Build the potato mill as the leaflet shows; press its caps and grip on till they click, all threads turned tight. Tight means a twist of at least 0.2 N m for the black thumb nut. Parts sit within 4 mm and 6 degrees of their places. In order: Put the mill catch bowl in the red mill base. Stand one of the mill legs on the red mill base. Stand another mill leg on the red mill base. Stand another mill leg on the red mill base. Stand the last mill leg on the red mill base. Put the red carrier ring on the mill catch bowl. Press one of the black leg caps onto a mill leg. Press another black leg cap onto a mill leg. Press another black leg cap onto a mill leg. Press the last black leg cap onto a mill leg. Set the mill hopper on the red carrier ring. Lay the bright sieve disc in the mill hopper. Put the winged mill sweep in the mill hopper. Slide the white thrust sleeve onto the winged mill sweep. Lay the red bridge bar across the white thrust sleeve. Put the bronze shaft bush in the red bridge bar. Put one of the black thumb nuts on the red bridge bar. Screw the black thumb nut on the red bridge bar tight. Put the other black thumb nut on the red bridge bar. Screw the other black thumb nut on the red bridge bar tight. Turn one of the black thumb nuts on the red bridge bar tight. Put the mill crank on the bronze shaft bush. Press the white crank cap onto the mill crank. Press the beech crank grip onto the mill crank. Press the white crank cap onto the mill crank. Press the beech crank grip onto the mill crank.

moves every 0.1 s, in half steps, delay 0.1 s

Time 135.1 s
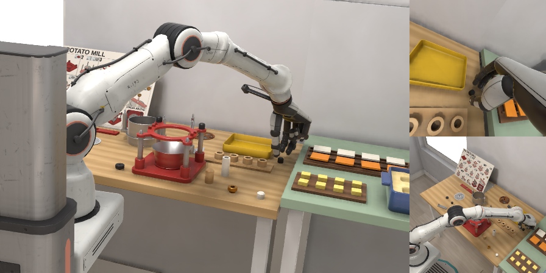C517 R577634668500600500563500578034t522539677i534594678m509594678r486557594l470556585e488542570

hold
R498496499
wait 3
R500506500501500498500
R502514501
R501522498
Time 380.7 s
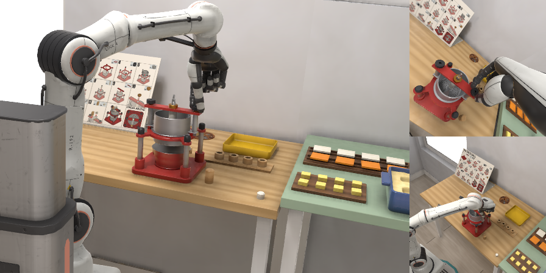C517 R503591629500600500515500599001t507550677i535581678m510563599r486559588l469558579e435546520

Rt512505498i492495497
Rt512506498i493494497
Rt511508498i495493498
hold
Rt503498500i498503500
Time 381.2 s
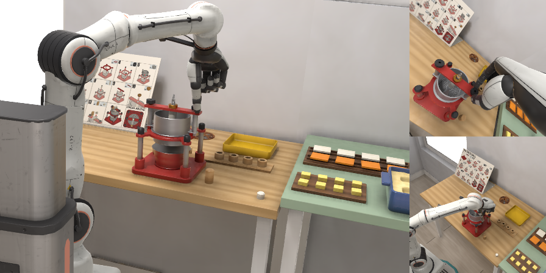C517 R503591629501600500515500599009t518544677i524586678m510563599r486559588l469558579e435546520

Rt501495500i499505500
R498500499t499496500i501505500
Rt493499500i508502500
Rt486504500i514496500
Rt484508500i516492500
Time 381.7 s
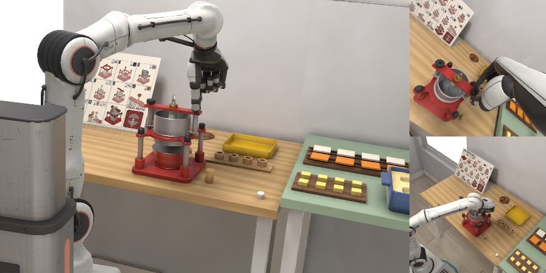C517 R503591629500600500515500599016t518539677i525591678m510563599r486559588l469558579e435546520

Rt489509500i510491500
Rt497509499i502492499
Rt504510499i496491498
Rt507509499i494491498
Rt508505500i496494499
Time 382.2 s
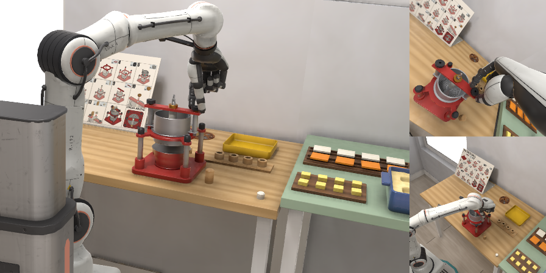C517 R503591629500600500515500599000t504551677i539579678m510563599r486559588l469558579e435546520

Ri496495498
Rt509503499i496496497
Rt510503499i494496498
Rt511503499i493496498
Rt512504498i492495497
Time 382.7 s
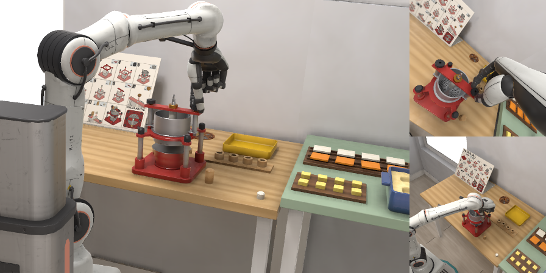C517 R503591629500600500515500599002t507549677i534582678m510563599r486559588l469558579e435546520

Rt512506498i493494497
Rt511507498i494494498
Rt510508498
Rt505499500i498501500
Rt502496500i499504500
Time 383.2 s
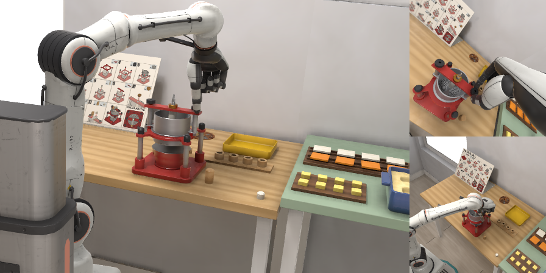C517 R503591629501600500515500599010t520543677i522586678m510563599r486559588l469558579e435546520

Rt500496500i500505500
Rt495498500i505503500
Rt488502500i512499500
Rt484507500i516494500
Rt485509499i513491499
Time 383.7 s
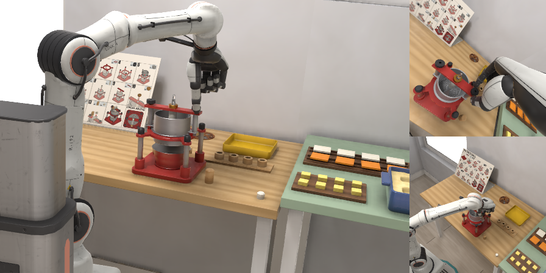C517 R503591629500600500515500599015t515540677i528590678m510563599r486559588l469558579e435546520

Rt494509499i506491499
Rt502509499i498491498
Rt507509499i494491498
Rt508505500
Rt508504500i496495499
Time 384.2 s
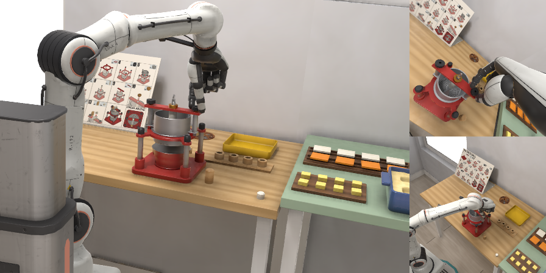C517 R503591629500600500515500599000t504552676i538579677m510563599r486559588l469558579e435546520

Rt509504500i496495498
Rt510503499i495496498
Rt511503499i494496498
Rt512504498i493496497
Rt512505498i493495497
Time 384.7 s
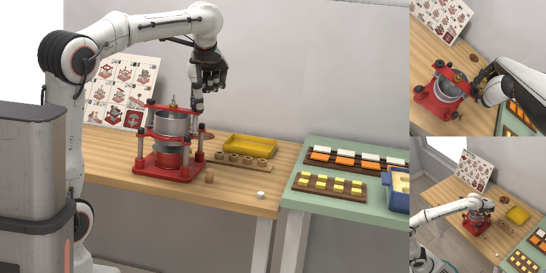C517 R503591629500600500515500599004t509547677i534583678m510563599r486559588l469558579e435546520

Rt511507498i493494497
Rt510508498i495493498
Rt505500500i496501500
Rt503497500i498503500
Rt501496500i499505500
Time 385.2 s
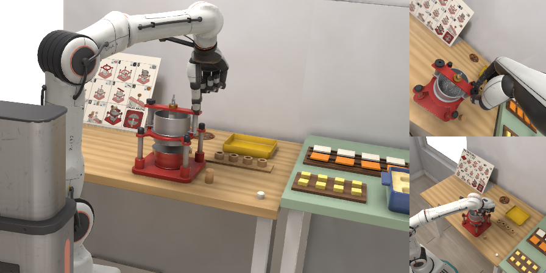C517 R503591629500600500515500599010t520543677i523586678m510563599r486559588l469558579e435546520

Rt498497500i503504500
Rt491500500i509501500
Rt484505500i514495500
Rt484509500i515491500
Rt490509500i509491500
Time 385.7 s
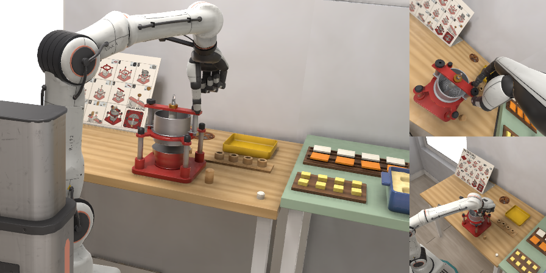C517 R503591629500600500515500599014t512541677i532589678m510563599r486559588l469558579e435546520

Rt499509499i501492499
Rt506509499i496491498
Rt508509499i495491498
Rt508504500i496494498
Ri495495498
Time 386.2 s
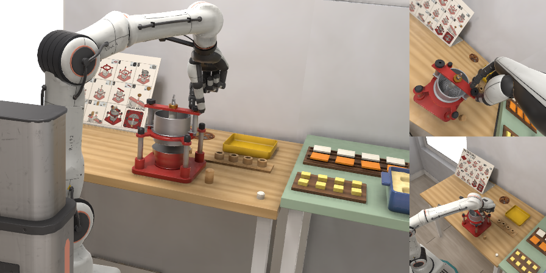C517 R503591629500600500515500599000t504552677i538579678m510563599r486559588l469558579e435546520

Rt509503499i494496497
Rt511503499i494496498
Rt512503499i493496498
Rt513504499i493495498
Rt514505498i493495497
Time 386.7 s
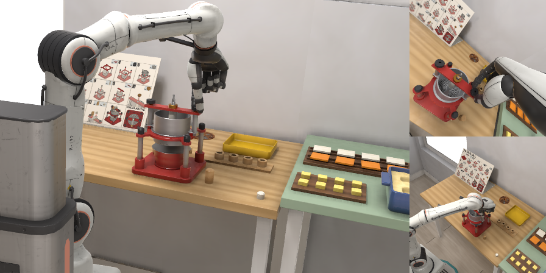C517 R503591629500600500515500599005t509547676i531583678m510563599r486559588l469558579e436546520

Rt513506498i494494497
hold
Rt507505499i498495499
Rt506499500i499501500
R496498498500502500500t506494500i500506500
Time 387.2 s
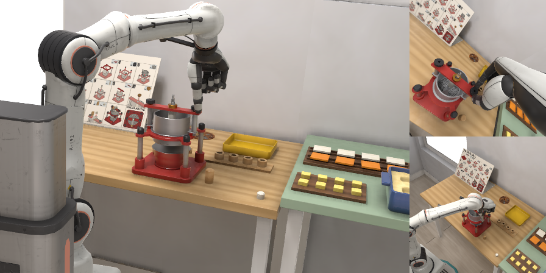C517 R504592629501600500515500599008t515545676i522585678m510563599r486559588l469558579e436546520

hold
Ri500504500
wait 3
Rt500501500m500500502r500499502l500500501
Ri499502500m499498506r500500503l501498504
Rr500500503l501498504
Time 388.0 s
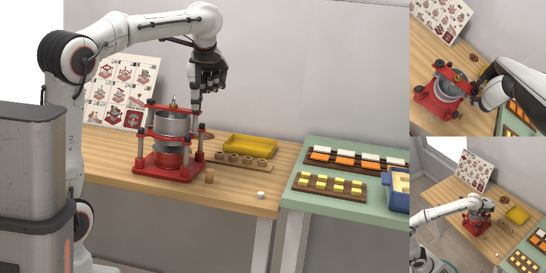C517 R503591629501600500516500599016t521539676i522591678m510563600r486559588l469558579e435546520

Rt500498500i499503500m499500503r500500503l501498504
Rm500501501
Rr500499502
hold
R498494499r500499501
R498482499
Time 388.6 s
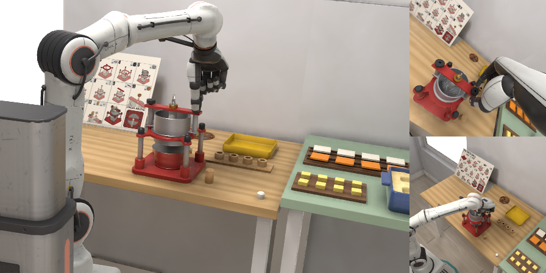C517 R503591629501600500516500599019t521538676i522595678m509562605r486558593l470555585e435546520

R498472499
R501472498
R501480498
R500490500
hold
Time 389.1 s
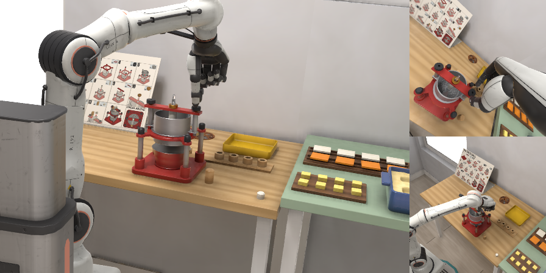C517 R503586629501600500516500599019t521538676i522595678m509562605r486557594l470555585e436546520

R498498499
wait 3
Rt500496502i500506502m500499504
Rt500482503i500522503m498503524
Rt500466503i503538502m497530557
Rt501461499i509540498m498570564
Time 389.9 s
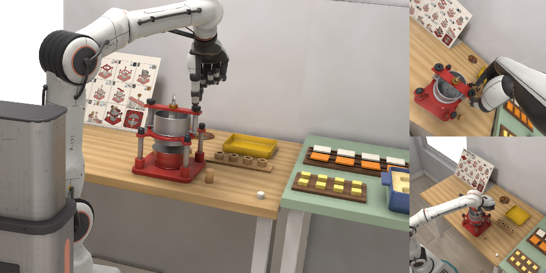C517 R503586629501600500516500599029t521532678i522604680m508561613r486557594l470555585e436546520

Rt501465496i510529496m500574544
Rt500479496i508516497m503555514
Rm503525500
hold
Rt500503501i501499501m500499500
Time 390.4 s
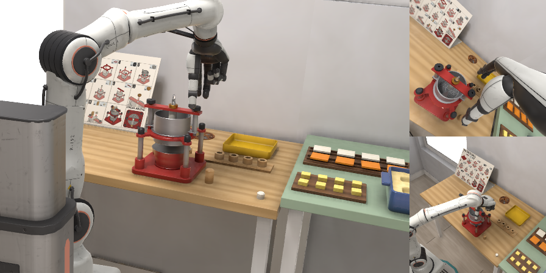C517 R503586629501600500516500599136t521485675i533648677m509645678r486557594l470555585e436546520

Rt500508501i501494501m500491500
R501498498500502500500t500513501i500488501m500487500
Rt500513500i500487500m500488500
R501498498500504500500t500511500i500490500m500488500
Rt500511500i500490500m500488500
